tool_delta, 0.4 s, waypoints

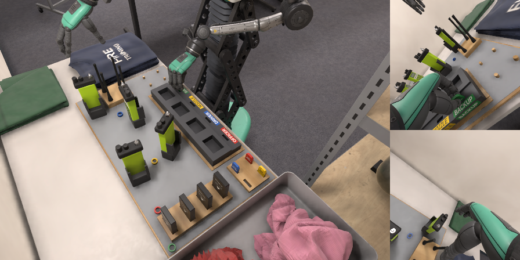R -355 500 733, 0 100 0, -82 0 -57, 96, tips 15 -12 123, 21 106 124, 4 106 125, -13 107 122, -28 104 102. L -70 722 795, -1 98 -21, 85 12 51, 2, tips 15 -38 124, 21 -55 126, 4 -55 126, -12 -49 122, -27 -51 109. Base. Camera 786, 0 79 62, 100 0 0

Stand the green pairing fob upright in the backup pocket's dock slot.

R500500501 L500500499500500500505t500503500i500497500m500497500r500496500l500496500 B500500500
